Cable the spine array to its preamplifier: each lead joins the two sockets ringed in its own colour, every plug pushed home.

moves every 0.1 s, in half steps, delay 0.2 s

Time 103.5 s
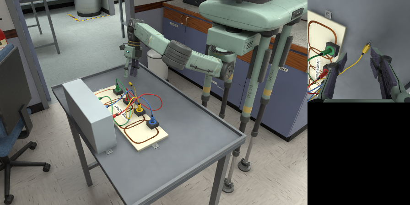C536 R465657531481595475556531576053e519602467

R508522500500536500500
R506522500500538500500
R503520500500538500500e506532473
R501518499501534499500
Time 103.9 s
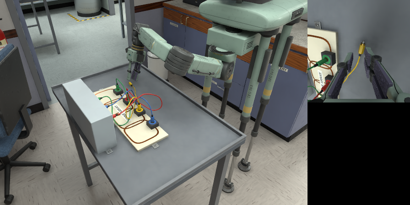C536 R467662531475595480575532559026e521606462

R497524497501520499500
R493526495500506500495
R492524497
R496518498500500500500
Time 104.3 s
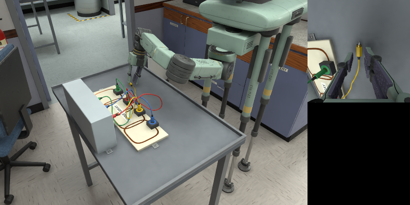C536 R467667530472595486585531543026e522612457

R499508499
R499506499
R499506499500500500479
hold
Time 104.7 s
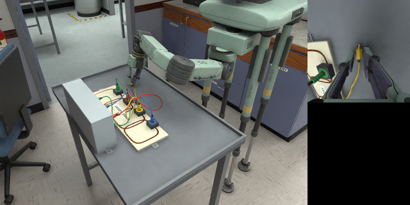C536 R466669530472595486585531543021e522613457

hold
hold
hold
hold
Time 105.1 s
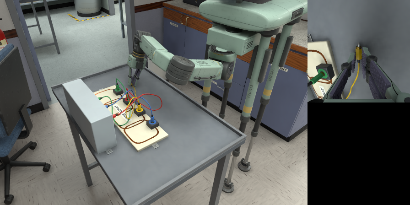C536 R466669530472595486585531543013e522613457

hold
hold
R503482500503496500500
R507460502506492500500
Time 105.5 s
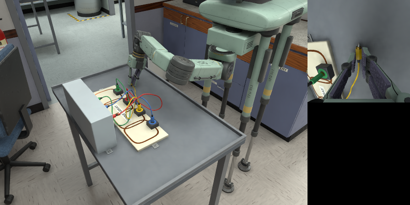C536 R466670530472595486585531543013e522613457

R515438502510482502500
R520430501515474502500
R519428497520470504500
R513428491520468504500
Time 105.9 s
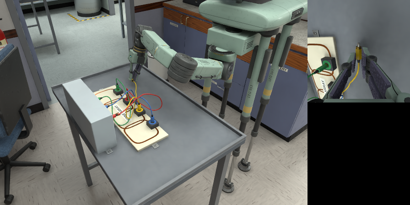C536 R468660531472595489580530552012e524611457

R508426485518466502500
R501430480515468502500
R494434476517468504500
R487438471517466504500
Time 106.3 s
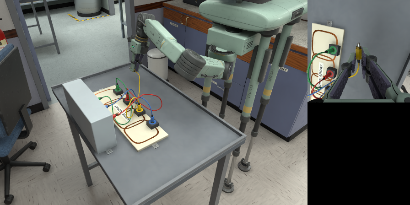C536 R471645528472596496565523573012e530606454

R482444465514466504500e519490494
R475448460513466502500
R471454456511464503500
R466462453511464503500
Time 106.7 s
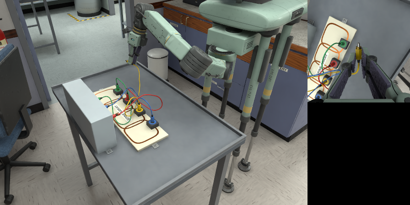C536 R468632522470595499544515588012e536603452

R463472450510466505500e504502496
R459480448510466505500e489520494
R456490448508464503500e488520495
R455498447506464503500e494508500
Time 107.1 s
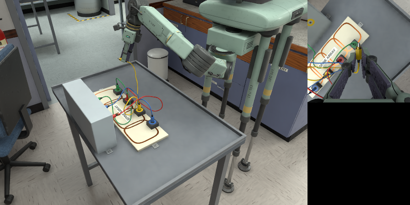C536 R461624511468595499520508598012e538601452

R455508447504464504500
R453516448504462504500
R454528449504462504500
R456536451503464503500
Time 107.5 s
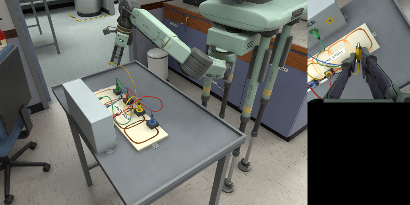C536 R451625500466594495493503600012e536604451

R457546452503464503500
R460554455500464503500
R464564460500464503500
R466566466499468501500
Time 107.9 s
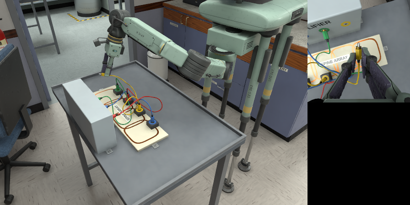C536 R442633489467594488466500594012e534605452

R473558473500474500500
R483544481500480500500
R491524490499488501500
R497510497
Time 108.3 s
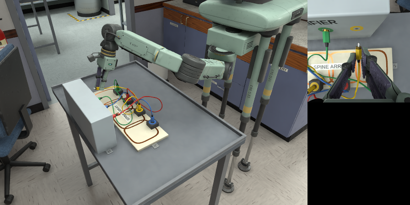C536 R435646483470594481446500584012e531609452

hold
hold
R493494495509500489500
R486490491517500477500
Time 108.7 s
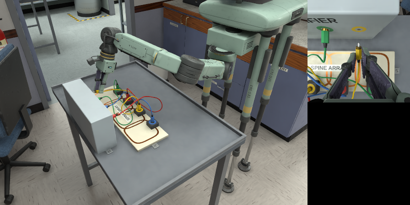C536 R434648482470593479443500582012e530610452

R482490489520500471500
R482490489517500471500
R482488489518500473500
R483490491517502474500
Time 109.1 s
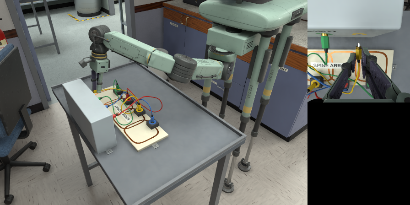C536 R432646480486599490443500582012e524611457

R488494492509500483500
R492498494503500494500
R492498494
R490500492
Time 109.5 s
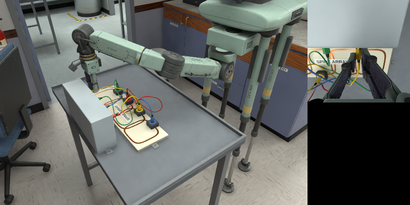C536 R429645478501600500443500582012e513612467

R488502492499500501500
R485502489497500503500
R482502489497500506500
R481504488495498507500
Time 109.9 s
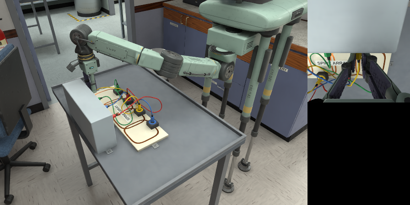C536 R427644477501600500444500583012e512612469

R485502489
R486502491
hold
hold
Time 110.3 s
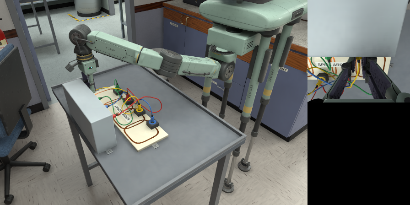C536 R426645476501600499444501583012e511612470

R494502497500500503500
R500500500501500501500
R501500501
R500500500501500499516
hold
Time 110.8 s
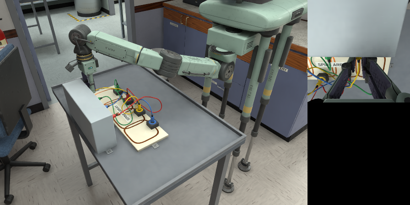C536 R426645476501600500444501583012e511612470

hold
hold
hold
hold
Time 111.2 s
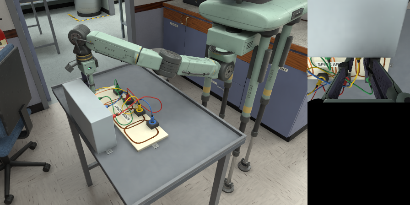C536 R426645476501600500444501583027e511612470

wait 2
R506484503500500503500
R511466506498498507500
R521452508498498515500
R528450510495498524540
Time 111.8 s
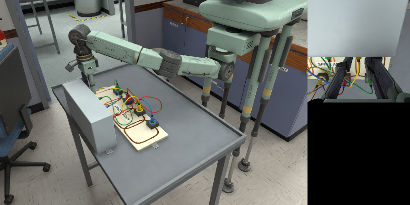C536 R426644476500600500444500583028e511612470

R535448509494498529540
R540444512494498532540e574478442
R553442508491500529538
R565444506487500525500
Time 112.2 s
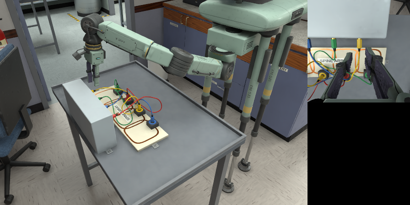C536 R432633478485599496443494582032e523606461

R570454506484502515500
R570468506481502506500e548482481
R558480507484498501500e522500488
R541486506486496499500e510498496
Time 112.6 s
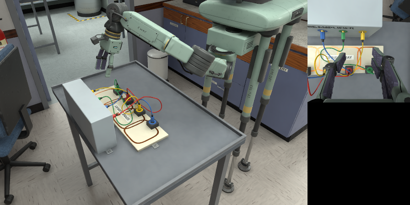C536 R445622480467593487444492583065e539600451

R521494505
hold
hold
R500500500500500500500
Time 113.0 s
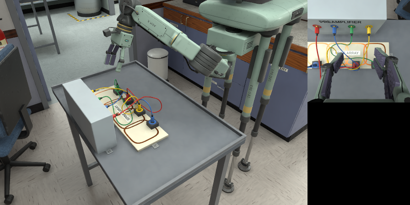C536 R454618482466591477444499583070e543599450

hold
hold
hold
hold
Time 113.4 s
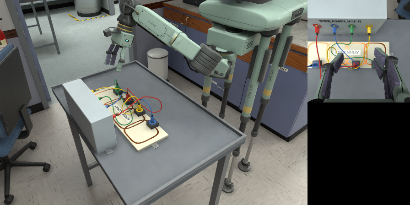C536 R454618482466591477443499582070e543599450

hold
hold
hold
hold
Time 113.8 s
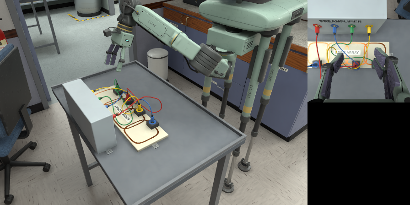C536 R454618482466591477443500582070e543599450

hold
hold
hold
hold
